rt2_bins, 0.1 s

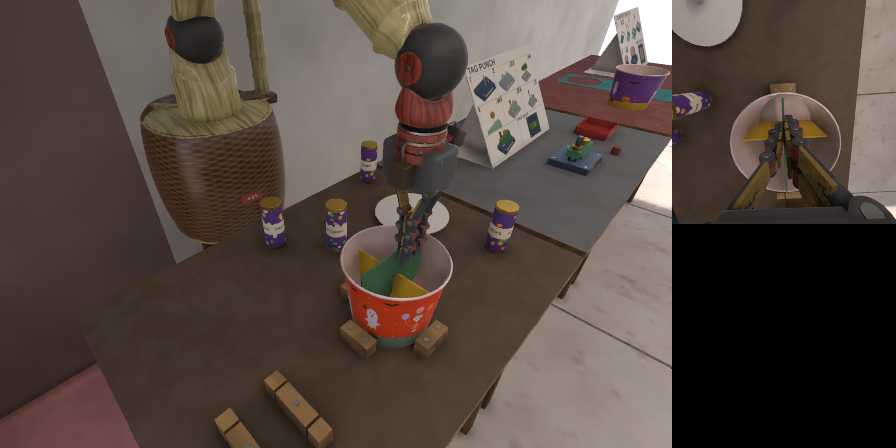R 725 27 145, 0 0 -100, 100 7 0, 1. Camera 1015 -343 528, -64 49 -59, 62 78 -2

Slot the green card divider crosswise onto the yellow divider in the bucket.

0 128 128 126 128 128 128 255
